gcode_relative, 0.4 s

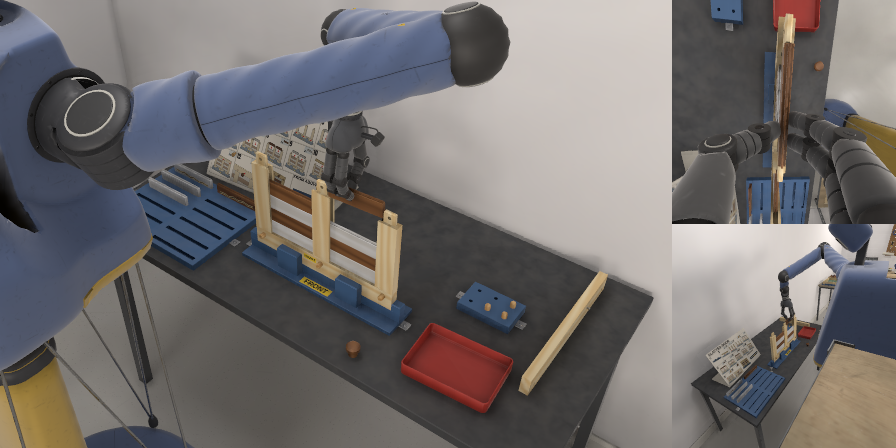R 583 -328 316, -8 -7 -99, -100 0 8, 5, tips 0 -14 176, 15 13 178, -15 13 178. Base. Camera -508 -1116 1331, 61 46 -64, 60 -80 0

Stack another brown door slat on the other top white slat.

G91 G1 X0.1 Y1.4 Z-8.8 A2.1 B-0.2 C0.0 S0.0
